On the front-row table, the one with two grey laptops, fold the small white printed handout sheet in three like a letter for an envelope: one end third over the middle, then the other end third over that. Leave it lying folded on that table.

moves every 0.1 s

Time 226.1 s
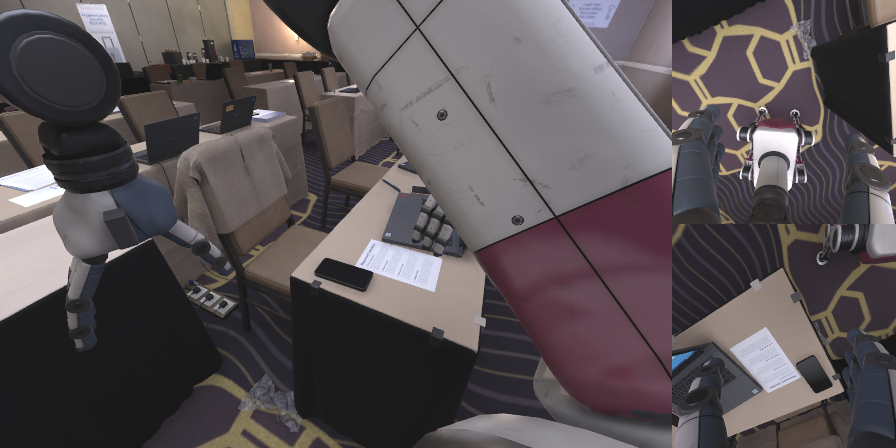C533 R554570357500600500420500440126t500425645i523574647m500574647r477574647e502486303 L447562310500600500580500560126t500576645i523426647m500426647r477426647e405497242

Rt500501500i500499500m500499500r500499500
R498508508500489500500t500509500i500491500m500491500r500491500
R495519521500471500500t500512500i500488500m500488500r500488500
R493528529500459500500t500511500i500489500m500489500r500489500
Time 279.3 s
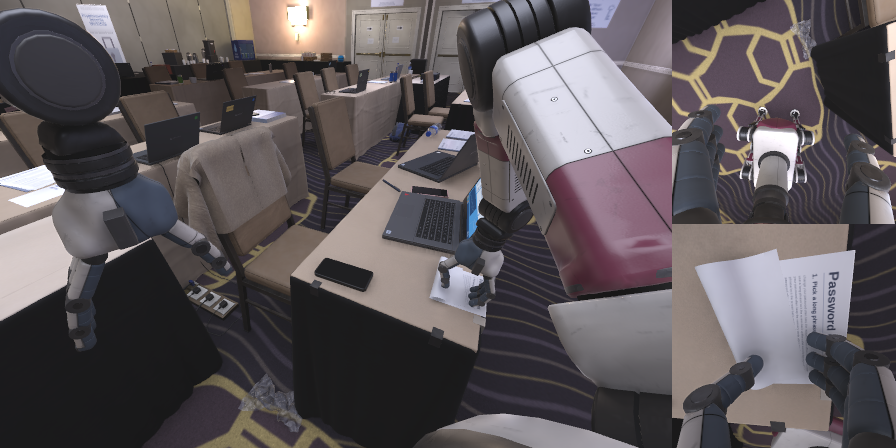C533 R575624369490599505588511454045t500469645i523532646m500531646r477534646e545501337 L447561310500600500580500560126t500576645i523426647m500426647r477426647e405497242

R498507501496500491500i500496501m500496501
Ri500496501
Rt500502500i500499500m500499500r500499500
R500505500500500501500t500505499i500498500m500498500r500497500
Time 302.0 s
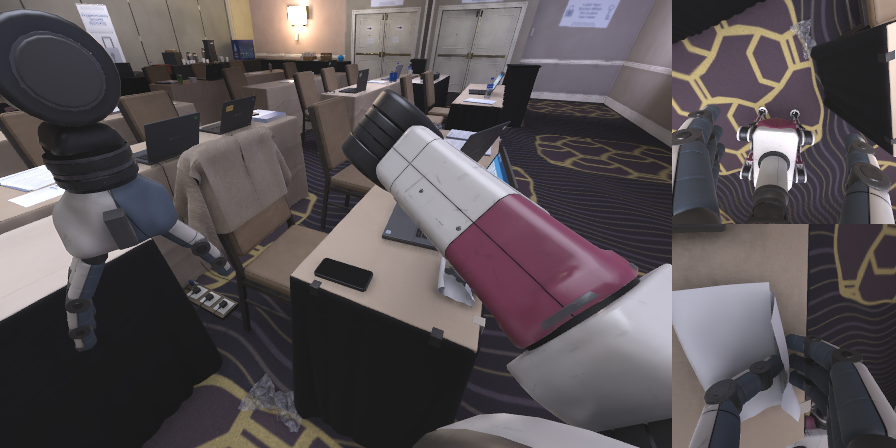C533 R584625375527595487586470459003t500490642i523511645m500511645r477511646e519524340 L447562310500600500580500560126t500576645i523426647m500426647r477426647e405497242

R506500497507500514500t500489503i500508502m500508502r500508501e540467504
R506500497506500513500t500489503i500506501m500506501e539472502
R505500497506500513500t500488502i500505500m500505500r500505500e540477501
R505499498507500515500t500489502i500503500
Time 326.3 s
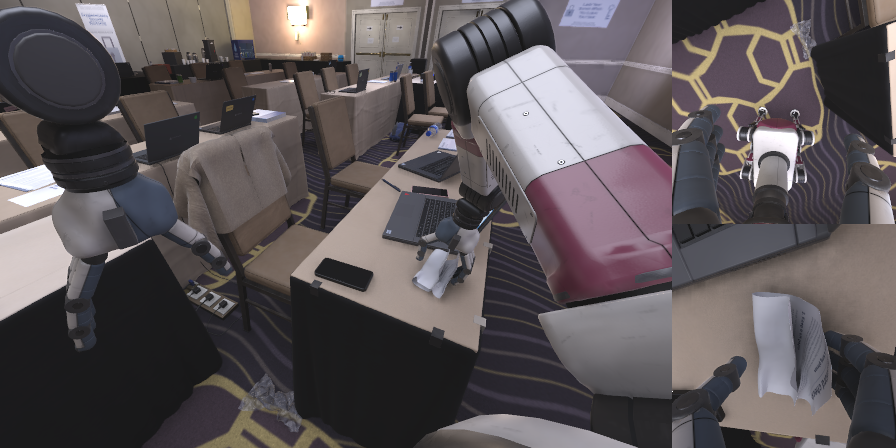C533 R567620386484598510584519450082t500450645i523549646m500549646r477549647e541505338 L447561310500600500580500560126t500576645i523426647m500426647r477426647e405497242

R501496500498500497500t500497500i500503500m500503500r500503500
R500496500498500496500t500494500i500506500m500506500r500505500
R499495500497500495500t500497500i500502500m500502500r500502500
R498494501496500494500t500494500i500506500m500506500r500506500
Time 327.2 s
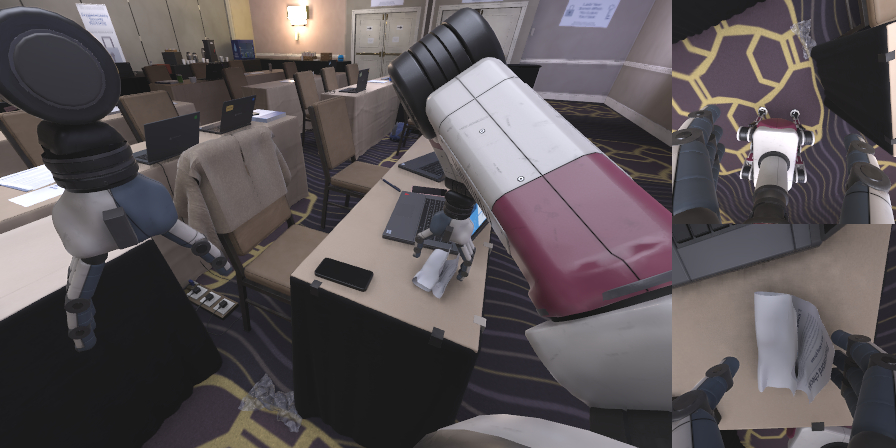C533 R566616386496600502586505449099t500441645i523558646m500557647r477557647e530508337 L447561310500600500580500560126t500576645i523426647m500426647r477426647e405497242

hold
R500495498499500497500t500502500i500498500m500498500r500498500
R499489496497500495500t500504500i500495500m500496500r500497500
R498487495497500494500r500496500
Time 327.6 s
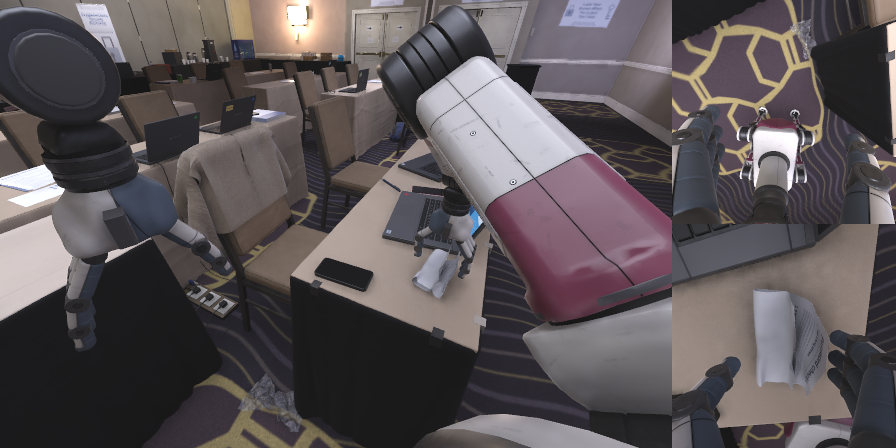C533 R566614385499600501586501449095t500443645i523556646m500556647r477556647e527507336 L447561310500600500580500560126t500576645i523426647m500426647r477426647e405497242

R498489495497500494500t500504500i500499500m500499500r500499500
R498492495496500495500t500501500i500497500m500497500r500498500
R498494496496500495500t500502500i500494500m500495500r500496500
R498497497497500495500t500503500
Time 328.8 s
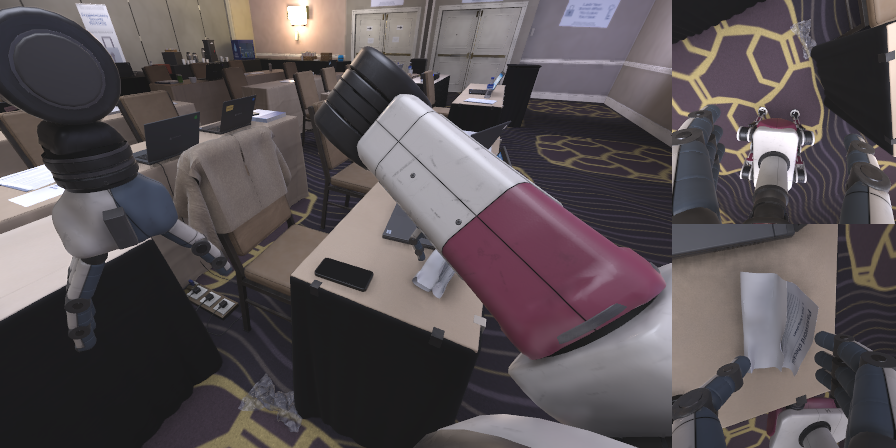C533 R564609381524596486582472451068t500455645i523540646m500540647r477542647e510515332 L447561310500600500580500560126t500576645i523426647m500426647r477426647e405497242

R497502499496500494500i500495500m500495500r500495500
R498502499496500493500i500495500m500495500r500495500
R497503500496500493500t500505500i500495500m500495500r500495500
R497503500496500493500t500505500i500496500m500495500r500495500
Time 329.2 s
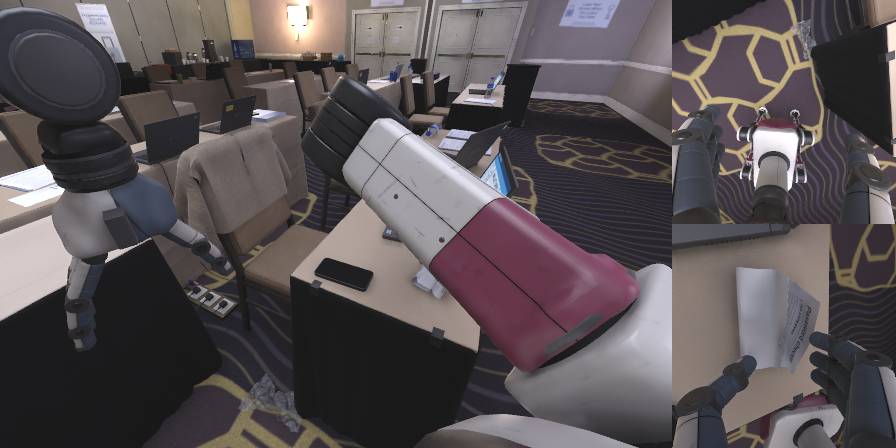C533 R563610381533592480579461453056t500461645i523534646m500535647r477536647e505521331 L447561310500600500580500560126t500576645i523426647m500426647r477426647e405497242

R497504500495500492500t500505500i500495500m500495500r500495500
R497506500495500491500t500505500i500495500m500495500r500495500
R497509500495500491500t500505500i500495500m500495500r500495500
R498513500496500494500t500505500r500495500
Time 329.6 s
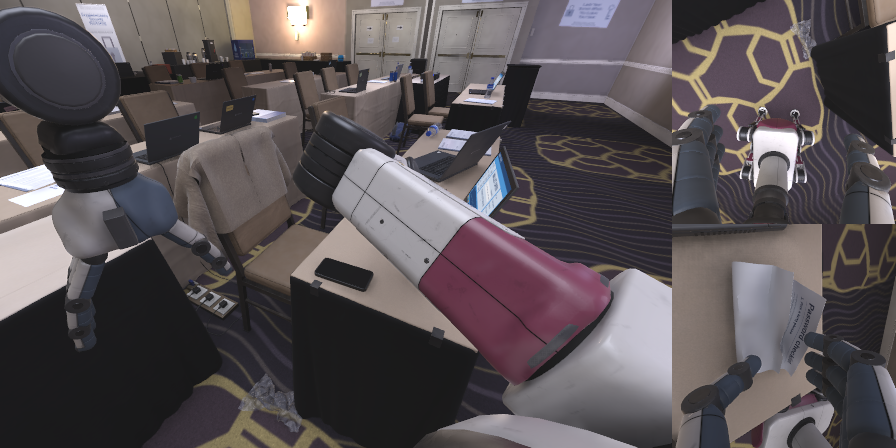C533 R562613380544586474573449456045t500467645i523529646m500529647r477531647e502530331 L447561310500600500580500560126t500576645i523426647m500426647r477426647e405497242

R499517500497500497500t500501500i500499500m500499500r500499500
R500518500499500499500t500505499i500498499m500497499r500497499
R500517500t500501500i500499500m500499500r500499500
R500510499t500505499i500498500m500498500r500497500
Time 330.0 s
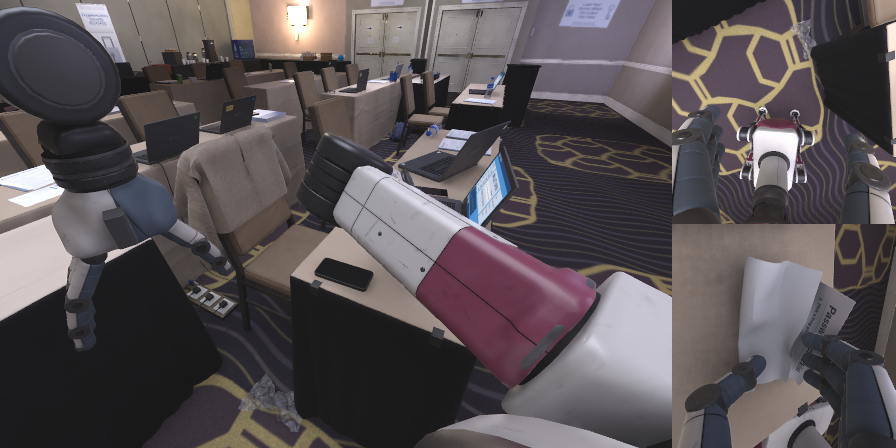C533 R562620380546585472573447457037t500472644i523528646m500527646r477528646e502536332 L447561310500600500580500560126t500576645i523426647m500426647r477426647e405497242

Rt500499500i500501500m500501500r500501500
R500502500t500498501i500500501r500499500
Rt500496501m500501500r500501500
hold
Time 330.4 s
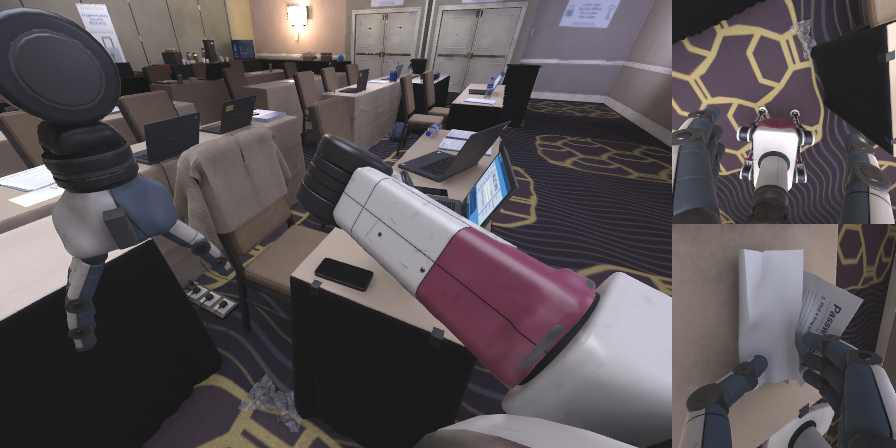C533 R562620380546585473573447457037t500473644i523528647m500528646r477528647e502536332 L447561310500600500580500560126t500576645i523426647m500426647r477426647e405497242

Rt500496502
Rt500495501
Rt500495501
Rt500495501i500500499
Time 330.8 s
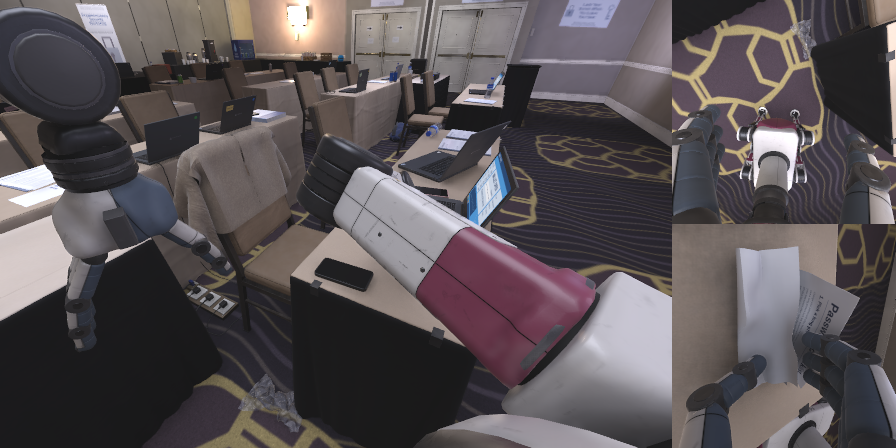C533 R562620380546585473573447457039t500472645i523528647m500528646r477528647e502536332 L447561310500600500580500560126t500576645i523426647m500426647r477426647e405497242

hold
hold
R500501500501500501500t500495501i500501500m500501500
R502502499504500506500t500493501i500503500m500503500r500502500
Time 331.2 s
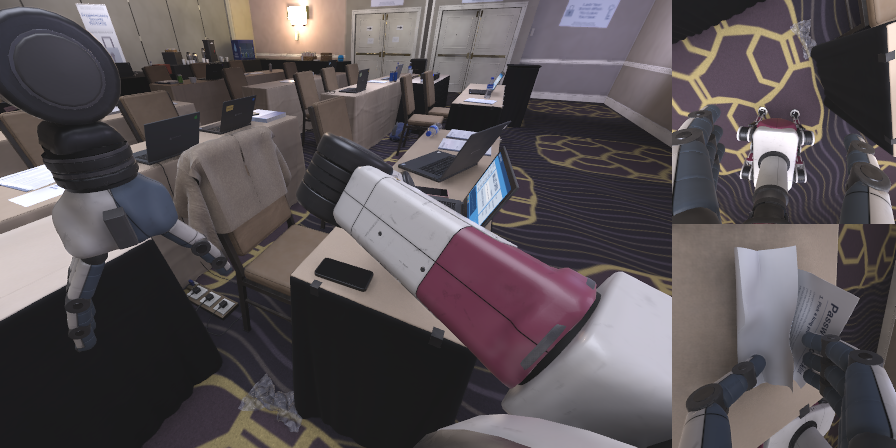C533 R562620380544586474574449456040t500471645i523528646m500528646r477528647e502536332 L447561310500600500580500560126t500576645i523426647m500426647r477426647e405497242

R504502498507500512500t500490501i500504500m500504500r500504500
R506503497509500515500t500489501i500505500m500504500r500504500
R506504497509500515500t500489500r500503500e520467505
R506505497509500515500t500487500i500504500m500504500r500504500
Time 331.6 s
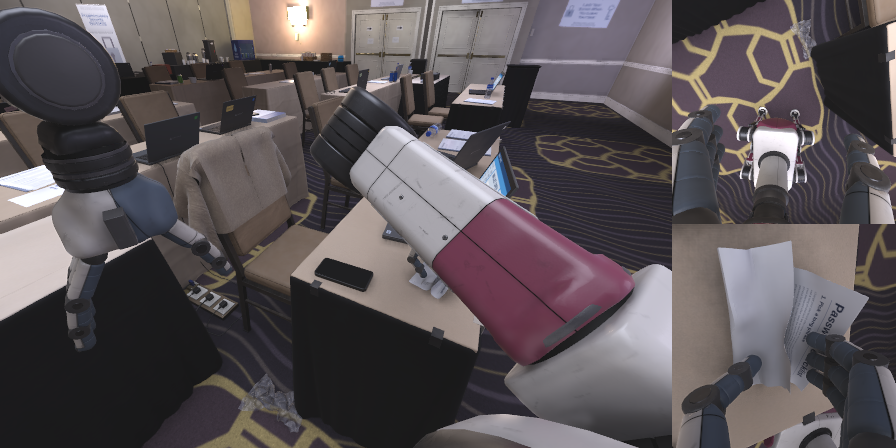C533 R563621379528595484581468451048t500466645i523532646m500532646r477532647e508524334 L447561310500600500580500560126t500576645i523426647m500426647r477426647e405497242

R506505497509500515500t500488500i500504500m500504500r500504500
R505505497508500514500t500486500i500505500m500505500r500505500
R505506497508500514500t500488499i500505500m500505500r500505500
R505506497508500513500t500488499i500505500m500505500r500505500
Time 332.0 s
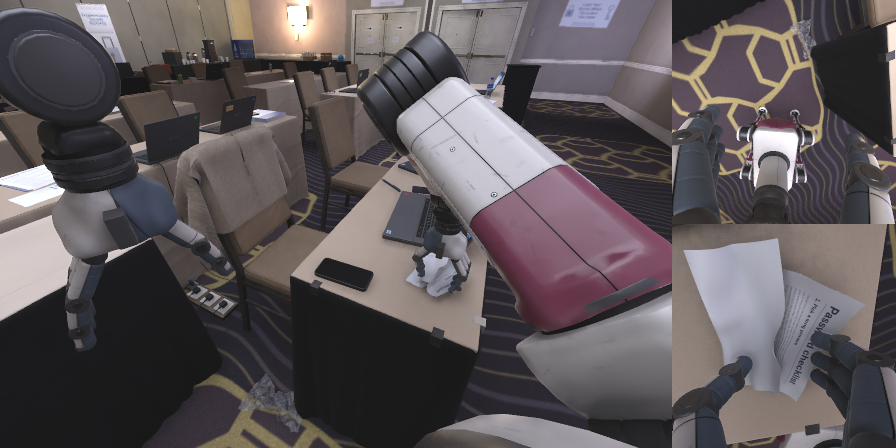C533 R566624378504600497586495449065t500455645i523537646m500537646r477537647e521512337 L447561310500600500580500560126t500576645i523426647m500426647r477426647e405497242

R504505497507500511500
R502503499504500507500t500496500
Rt500503500i500498500m500498500r500498500
Rt500510501i500496500m500496500r500496500
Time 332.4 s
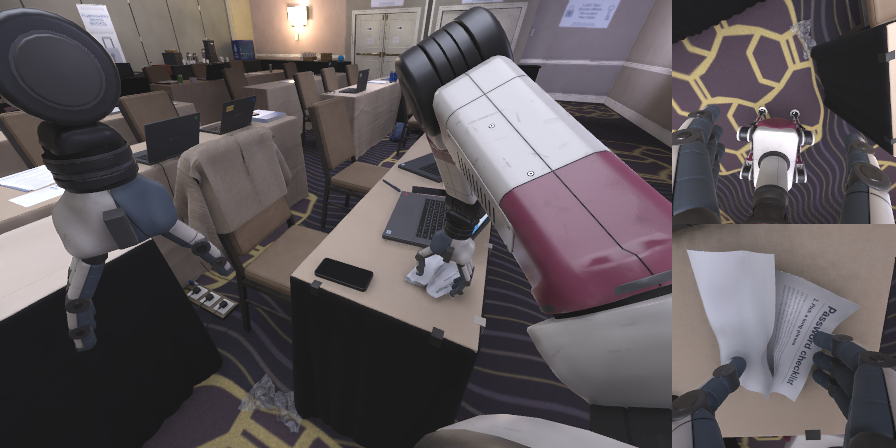C533 R566624378496600503586505449072t500449644i523539646m500539646r477539646e531507338 L447561310500600500580500560126t500576645i523426647m500426647r477426647e405497242

Rt500514500i500495500m500495500r500494500
R500502500r500495500
Rt500509500i500495500m500494500r500495500
Ri500494500m500494500r500495500
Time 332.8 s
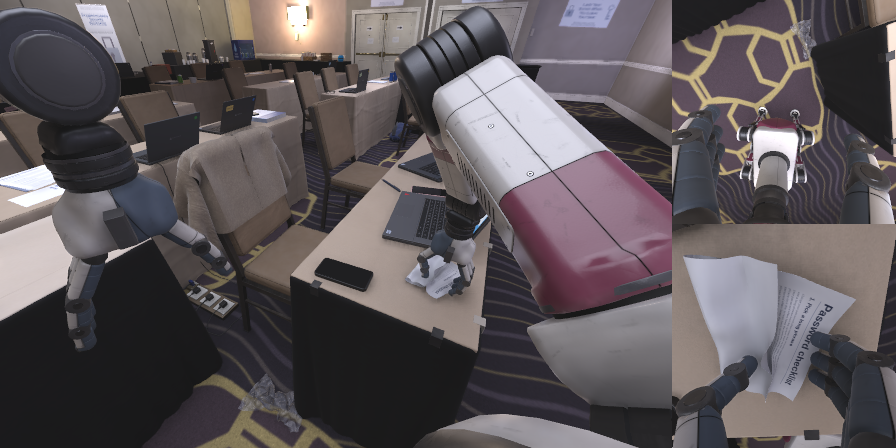C533 R566624378496600502586504449057t500462644i523536646m500536646r477534646e531507338 L447561310500600500580500560126t500576645i523426647m500426647r477426647e405497242

Ri500494500m500494500
Ri500495500m500494500r500496500
Ri500495500
hold
Rm500496500r500498500
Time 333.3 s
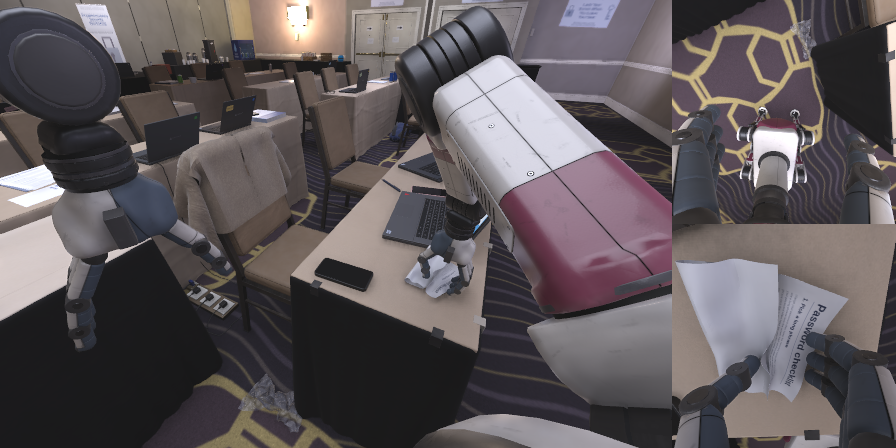C533 R566624378496600502586504449050t500465645i523531646m500532646r477529646e531507338 L447561310500600500580500560126t500576645i523426647m500426647r477426647e405497242

hold
R499502501499500499500t500499500r500499500
R497500502497501493500i500501500m500500501r500502500
R496497502495501487500t500498500i500504500m500503500r500505500
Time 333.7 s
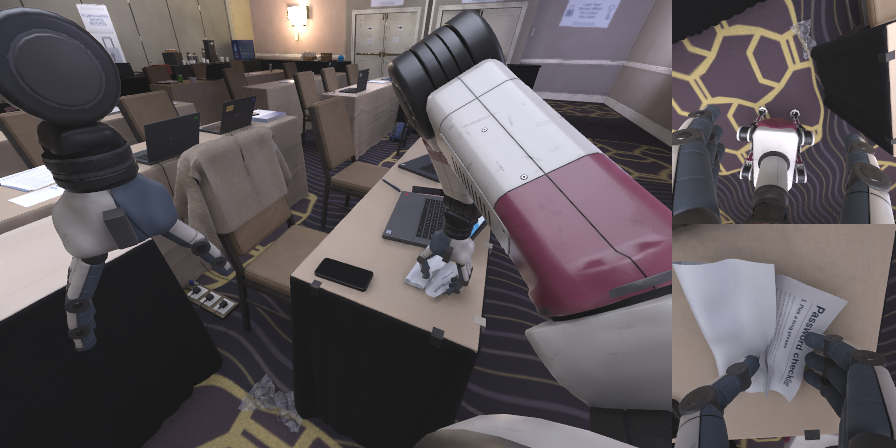C533 R566624378500600501586500448048t500464645i523530646m500530646r477529646e527509337 L447561310500600500580500560126t500576645i523426647m500426647r477426647e405497242

R495495501496501486500t500497500i500507500m500507500r500508500
R495496501497502489500t500499500i500504500m500504500r500505500
R496498501499503492500r500502500
R496500501500503494500t500503500i500498500m500498500r500498500
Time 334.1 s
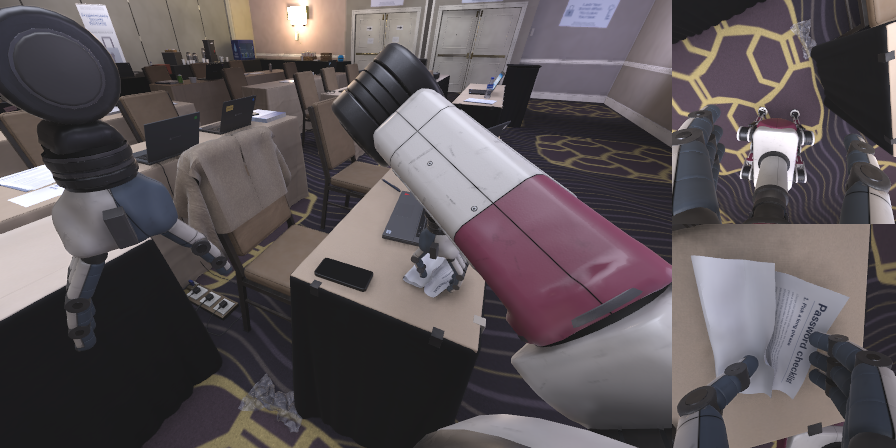C533 R564623378516599496583484446055t500463645i523535646m500535647r477535646e513515334 L447561310500600500580500560126t500576645i523426647m500426647r477426647e405497242

R497500501500503495500i500499500m500498500r500498500
R497499501500503495500t500507499i500497500m500496500r500497500
R496500500500504495500t500509499i500495500m500495500r500495500
R496500501500504496500t500509499
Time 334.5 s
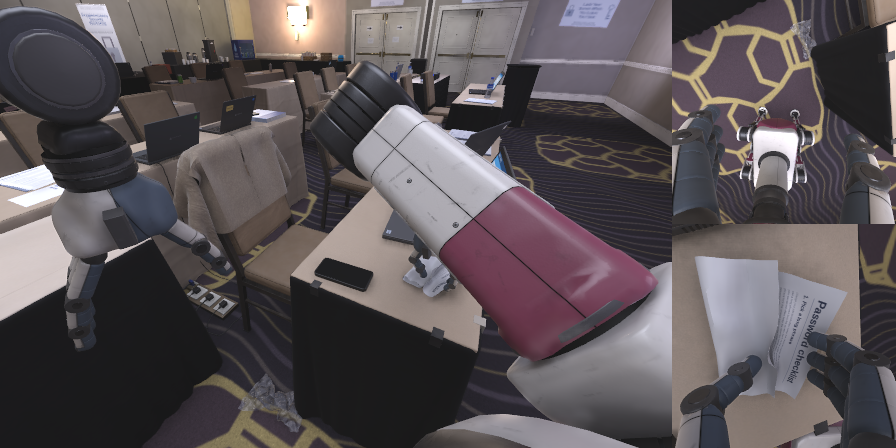C533 R563622378523597495579478442046t500468644i523532646m500532647r477532646e508519332 L447561310500600500580500560126t500576645i523426647m500426647r477426647e405497242

R496500501501504496500t500507499i500495499m500495499r500495499
R497501501501504496500t500507499i500494499m500494499r500494499
R497501500502505498500t500506499r500494499
R498502501503505501500i500495500m500496500
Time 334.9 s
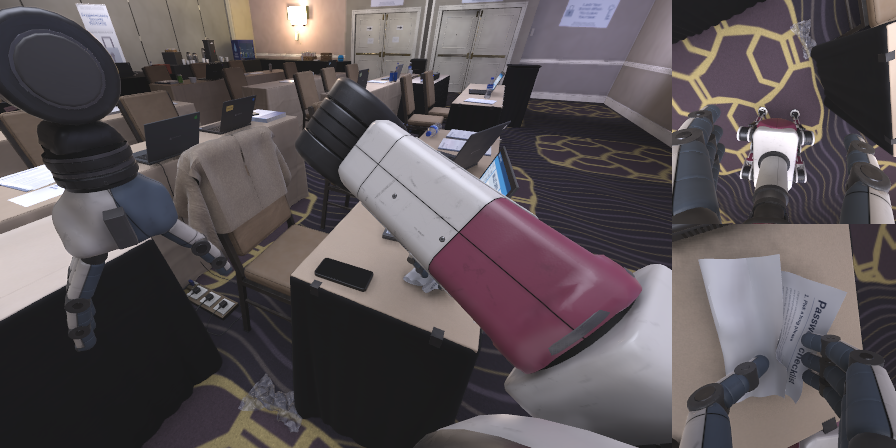C533 R562622379528596495574475437033t500476643i523526645m500526646r477526646e504522331 L447561310500600500580500560126t500576645i523426647m500426647r477426647e405497242

R499502500506503506500t500504499i500496500m500496500r500496500
R500503499510502510500t500504500i500496500m500496500r500496500
R501503498512501512500t500504500i500497500m500496500r500496500
R502504498512501512500t500504500i500497500r500496500
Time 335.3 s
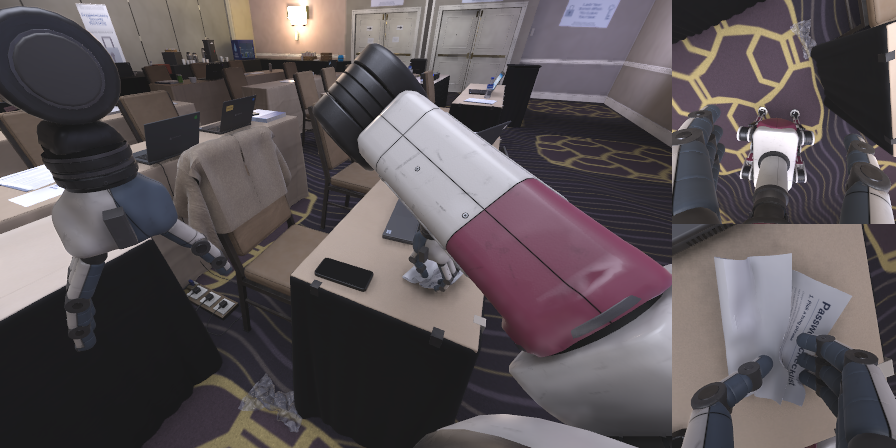C533 R561624379516599507573493432025t500479643i523522645m500521646r477523646e511513332 L447561310500600500580500560126t500576645i523426647m500426647r477426647e405497242

R501503499507500508500t500502500m500498500
hold
Rt500499501i500500501
Rt500498501r500499501
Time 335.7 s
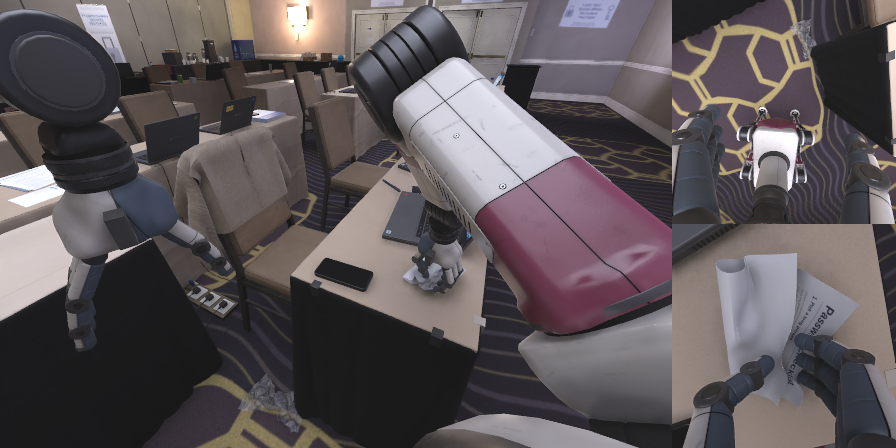C533 R562624379509599512573502432023t500480643i523520646m500520646r477521645e519507333 L447562310500600500580500560126t500576645i523426647m500426647r477426647e405497242

Rt500498501m500500501
hold
Rt500499501
hold
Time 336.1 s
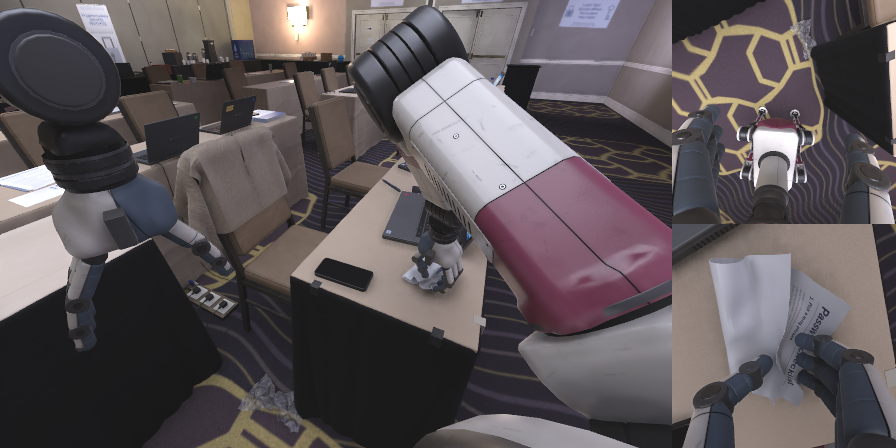C533 R562624379509599512573502432025t500478644i523520646m500520646r477521646e518508333 L447561310500600500580500560126t500576645i523426647m500426647r477426647e405497242

hold
hold
R500504501500500507500
R501504501499499513500
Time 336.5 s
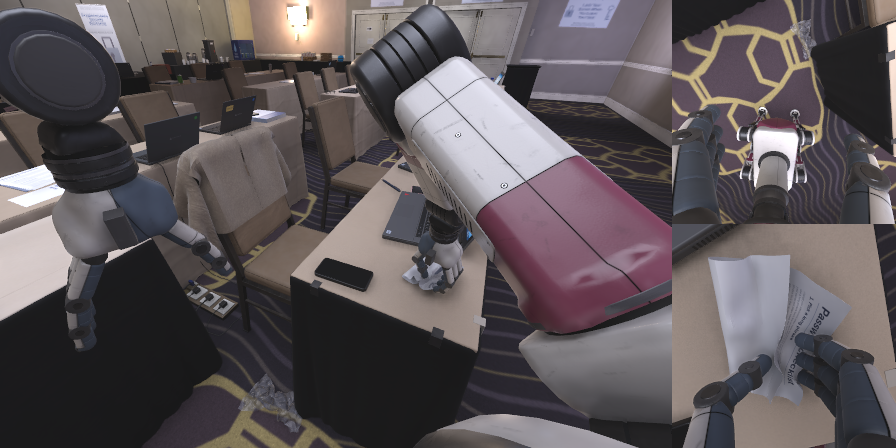C533 R562624379506599512573504432025t500478645i523520646m500520646r477521646e521507334 L447561310500600500580500560126t500576645i523426647m500426647r477426647e406497242

R502504501498499511500t500499500i500502500m500501500r500500501
R501504500t500497500i500503500m500504500r500502501
R500504499t500492500i500508500m500508500r500507501
R501503498500500499500t500496500i500504500m500504500r500505501
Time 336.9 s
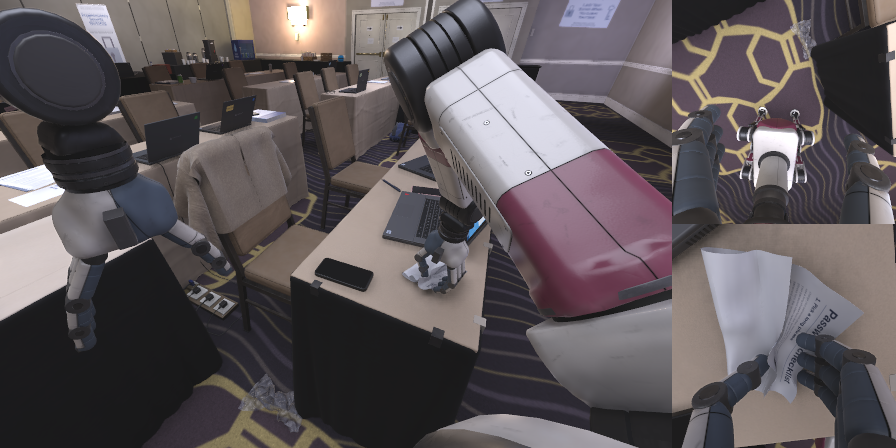C533 R562624378496599510573509433030t500475645i523523646m500522646r477521646e528505336 L447561310500600500580500560126t500576645i523426647m500426647r477426647e406497242

R502503498t500491499i500510500m500509500r500512501
R503503498499499499500t500497500i500506501m500507501r500511502
R503503498t500493500i500508500m500513501r500518502
R503503498i500504500m500513501r500518502
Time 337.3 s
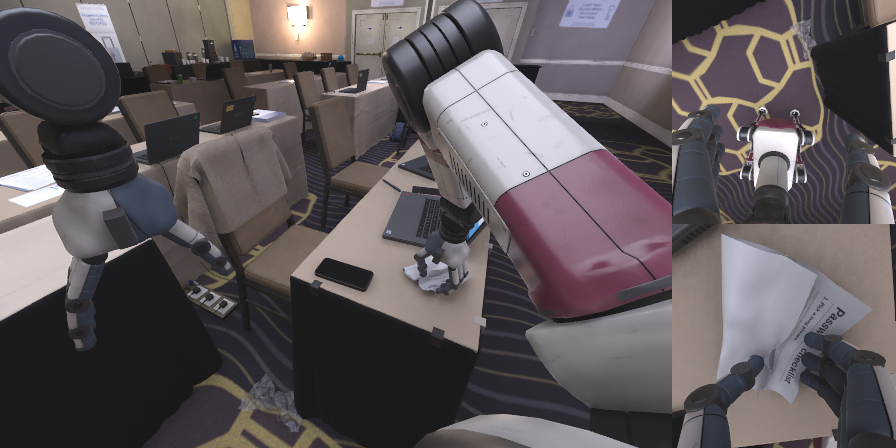C533 R563624378497600509574508433041t500469645i523530647m500527646r477525645e528506336 L447561310500600500580500560126t500576645i523426647m500426647r477426647e405497242

R503503498t500496500i500504500m500513501r500518502
Ri500501500m500511501r500516502
Rm500509501r500514502
Rr500513502
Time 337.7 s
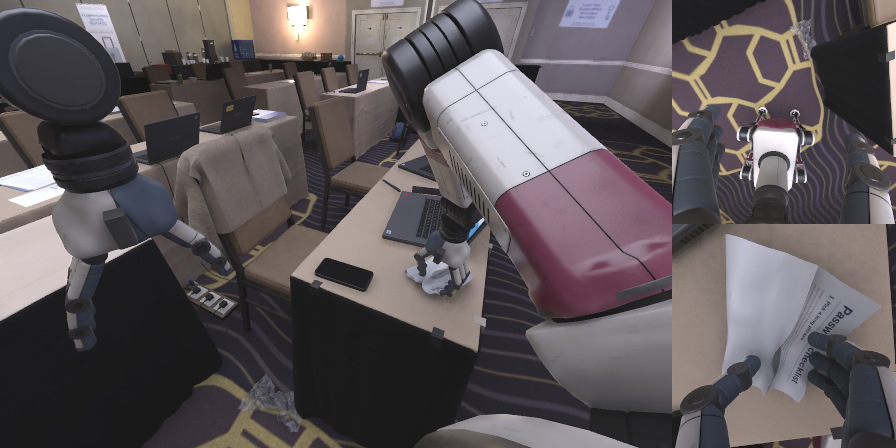C533 R563624378497600509574508433052t500465645i523534647m500535646r477533646e528506336 L447561310500600500580500560126t500576645i523426647m500426647r477426647e405497242

hold
Rm500505501
Rm500504501
Rm500503501
Rt500498500i500502500m500505501r500513502
R503505499499498500500r500514502
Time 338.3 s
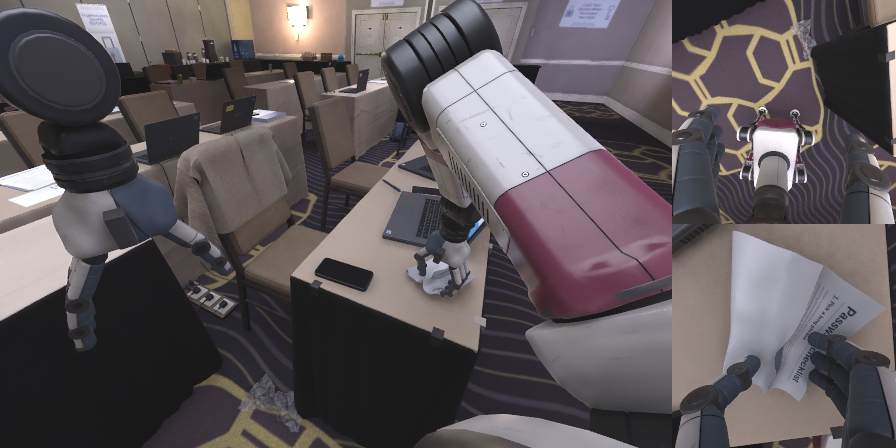C533 R563624378497600509574508433054t500465645i523534647m500536647r477534646e527506336 L447561310500600500580500560126t500576645i523426647m500426647r477426647e405497242

R504505499499497500500t500496500i500504500m500507500r500516501
R505505499499496500500i500503500m500506500
R505505499500496500500t500495500i500504500m500508500r500517501
R505505499500496500500m500506500e510498502
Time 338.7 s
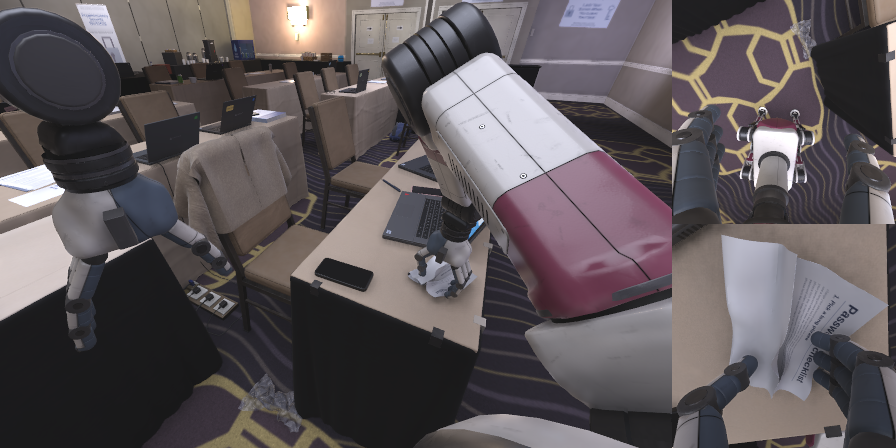C533 R564624377497600506577506436061t500462645i523537646m500540647r477540646e528506336 L447561310500600500580500560126t500576645i523426647m500426647r477426647e405497242

R505505499501496500500t500495500i500504500m500507500r500516500
R505505499501496500500
hold
R503505500501498500500t500499500
